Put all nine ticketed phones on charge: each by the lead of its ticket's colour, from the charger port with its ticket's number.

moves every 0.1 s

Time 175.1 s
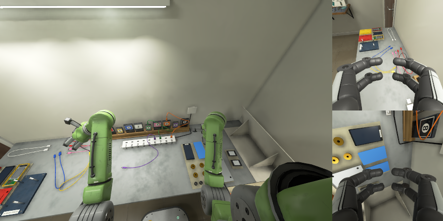C543 R561651351514593534496466594016t518484631i518515631m482516631r482485631e549639268 L385618323420560505507501600020t519518631i518482631m482482630r482518630e447612251

R471509498494472495500 L447495468498496489500
R481505498496482497500 L466497477499498493500
R493502498499493499500
L499499497
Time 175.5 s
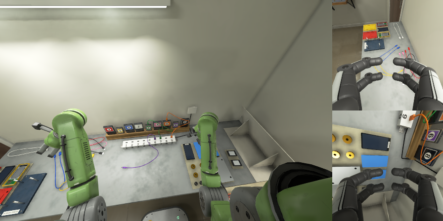C543 R553654350510594532468472591016t518484631i518515631m482516631r482485631e548640268 L371617315427569501504502600020t519518631i518482631m482482630r482518630e444612252

Le494523515
Le494523515
hold
R500499500 L500500499
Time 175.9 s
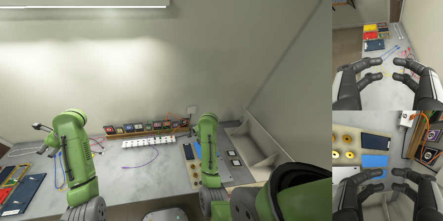C543 R553654350509594532469472591016t518484631i518515631m482516631r482485631e548640267 L371617314427568501504502600020t519518631i518482631m482482630r482518630e443612251

hold
hold
R501499499
L501499499
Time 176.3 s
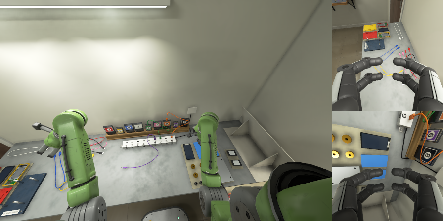C543 R553654351510594532469472591016t518484631i518515631m482516631r482485631e548640268 L371617314427568501504503600020t519518631i518482631m482482630r482518630e443612251

hold
R493501498499494499500e500499500 L490500490500500498500e495507502
R481505497496482497500e497497497 L471500474500500495500e487513502
R471508495495473495500e496498498 L457501460500501492500
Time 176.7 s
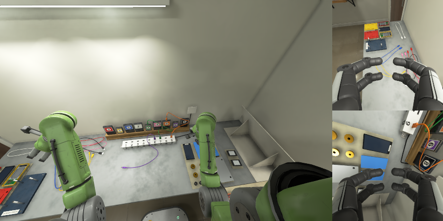C543 R548655350507595530454476585016t518484631i518515631m482516631r482485631e547639267 L364617308430571501504502600020t519518631i518482631m482482630r482518630e441614252

R468508494495470495500e495499498 L453501453501503493500
R468508493496470495500e495499498 L458502455501504495500
R469507492496469495500 L466500461501505497500
R469508491496469496500 L474500472501504498500
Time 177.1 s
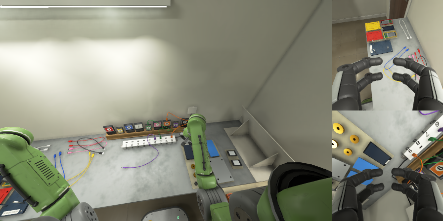C543 R537658348503596527424485563016t518484631i518515631m482516631r482485631e546639266 L350618293436576505509501600020t519518631i518482631m482482630r482518630e436616248

R470508492496470496500 L480500483
R470507491496470496500e496494497 L486500492e484514508
R469506491496469496500
R469506489497469497500
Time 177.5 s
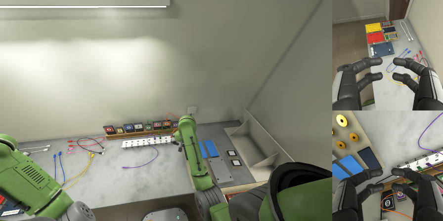C543 R524661344499598522403493525016t518484631i518515631m482516631r482485631e544637266 L343619289436577507511500599020t519518631i518482631m482482630r482518630e431619249

R470505488498470497500
R470505486498470497500e495498500
R471505487497469497500e495497502
R470504487497469498500
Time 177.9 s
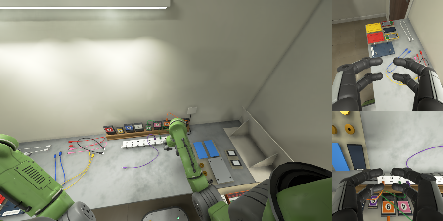C543 R511665339495598517402498482016t518484631i518515631m482516631r482485631e541638266 L343619289436577507511500599020t519518631i518482631m482482630r482518630e431620249

R470504487498469498500
R470504486498469497500
R471503485497469497500
R472501485497470497500
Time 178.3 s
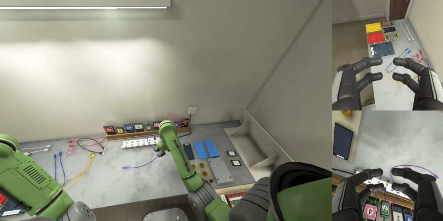C543 R497666332494599509423501437016t518484631i518515631m482516631r482485631e538637267 L343620289436577507511500599020t519518631i518482631m482482630r482518630e432620248

R473501484497470497500
R474500484497469497500
R474499485497469497500
R477498486497472496500
